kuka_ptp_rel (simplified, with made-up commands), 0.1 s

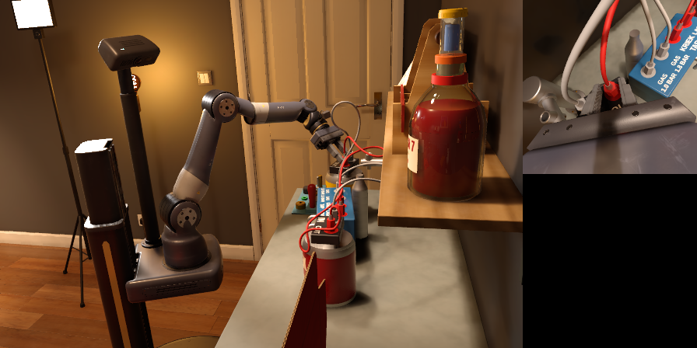R joints -23 35 63 -51 76 88, 630 59 230, 44 -63 -64, -82 -57 0, 33. Torso joints 399. Base. Camera 171 -1407 733, 11 94 -34, 99 -14 -8

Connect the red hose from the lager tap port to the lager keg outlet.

PTP_REL {A1 -0.18, A2 -0.08, A3 0.00, A4 0.01, A5 0.19, A6 0.06}
